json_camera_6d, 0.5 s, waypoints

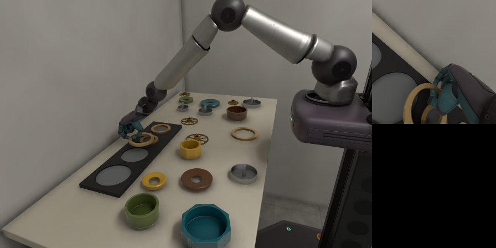R -219 65 965, 0 90 43, -97 -10 21, 1, tips 18 34 106, 19 56 108, 6 45 63, -10 43 56, -22 42 51. Base. Camera 490, -5 -90 -42
{"arm": {"position": [-0.219, 0.065, 0.965], "rotation": [-0.236, 0.422, -0.875, -0.972, -0.099, 0.214], "gripper": 0.001, "thumb": [0.018, 0.034, 0.106], "index": [0.019, 0.056, 0.108], "middle": [0.006, 0.045, 0.063], "ring": [-0.010, 0.043, 0.056], "little": [-0.022, 0.042, 0.051]}, "base": [0.000, 0.000, 0.000]}

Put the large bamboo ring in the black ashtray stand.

{"arm": {"position": [-0.237, 0.106, 0.907], "rotation": [-0.202, 0.426, -0.882, -0.979, -0.094, 0.179], "gripper": 0.000, "thumb": [0.018, 0.038, 0.104], "index": [0.020, 0.052, 0.105], "middle": [0.007, 0.045, 0.063], "ring": [-0.010, 0.043, 0.056], "little": [-0.021, 0.042, 0.051]}, "base": [0.000, 0.000, 0.000]}
